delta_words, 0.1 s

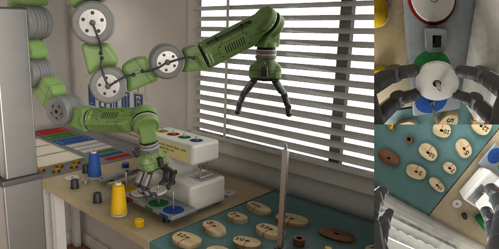R 227 242 1282, 0 100 0, -98 0 18, 126, tips 18 -74 147, 18 74 147, -18 74 147, -18 -74 147. L -90 527 1347, 15 98 14, 71 -20 67, 42, tips 19 30 132, 18 -28 132, -18 -28 132, -18 29 131. Base. Camera 606, 0 22 98, 100 -1 0

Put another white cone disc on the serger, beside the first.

R right 0 L down 14 tipaway 0 close 15t500497499i500505498m500505499r500494498
